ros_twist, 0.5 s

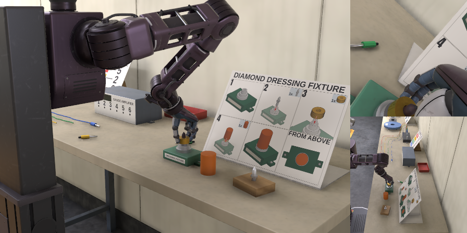R 416 -64 920, -1 0 -100, 99 -14 0, 29, tips 15 18 104, 20 59 105, 5 59 105, -8 36 47, -18 35 43. Base. Camera -509 -935 1322, 69 68 -25, 70 -71 0

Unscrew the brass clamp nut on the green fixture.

twist: {linear: {x: 0.000, y: -0.002, z: -0.002}, angular: {x: -0.01, y: 0.00, z: 1.99}}
gripper: {position: 0.013}
thumb: {thumb_x: 0.000, thumb_y: 0.000, thumb_z: 0.000}
index: {index_x: 0.000, index_y: 0.000, index_z: 0.000}
middle: {middle_x: 0.000, middle_y: 0.000, middle_z: 0.000}
ring: {ring_x: 0.000, ring_y: 0.000, ring_z: 0.000}
little: {little_x: 0.000, little_y: 0.000, little_z: 0.000}
cmd_vel: {linear: {x: 0.000, y: 0.000}, angular: {z: 0.000}}
